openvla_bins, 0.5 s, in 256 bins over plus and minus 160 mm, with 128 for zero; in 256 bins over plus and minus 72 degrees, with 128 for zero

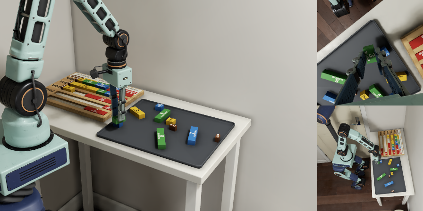R -144 28 1602, -2 89 45, -64 -36 68, 25. Base. Camera 845, 1 -89 -46

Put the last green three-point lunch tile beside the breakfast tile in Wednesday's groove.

80 92 191 128 162 146 26 128 128 128
